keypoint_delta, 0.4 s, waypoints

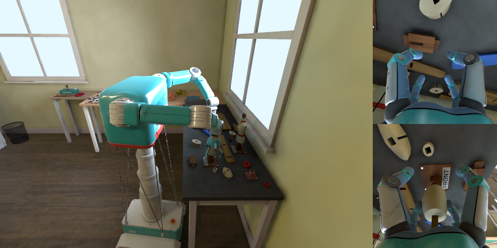R 171 649 877, 1 99 15, -70 -11 71, 88, tips 0 -58 123, 58 0 123, 0 43 123, -47 0 123. L 193 624 1159, 1 100 1, -93 1 36, 66, tips 0 40 123, 39 0 123, 0 -40 123, -40 0 123. Base. Camera 754, 0 45 89, 100 -1 0

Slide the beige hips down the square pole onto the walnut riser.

R500501500513502486487498513t500500501i500500500m500518499r484500499 L500500500496500502505500499t500500500i500500500m500499501r500500501 B500500500
